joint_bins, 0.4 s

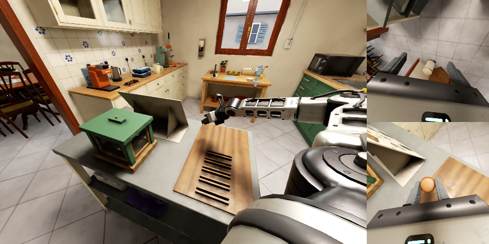R joints 77 92 -95 101 64 -31 35, 476 -517 148, 70 -9 -71, -16 -99 -3, 34. L joints 115 71 -82 116 -88 105 -72, 407 331 369, 36 11 -93, -85 45 -27, 102. Torso joints 473. Base. Head -39 34. Camera 109 -55 525, 65 -52 -56, -63 -78 0

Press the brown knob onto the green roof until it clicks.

131 104 142 154 95 108 160 56 128 128 128 128 128 128 128 235 128 128 128 128 128 128
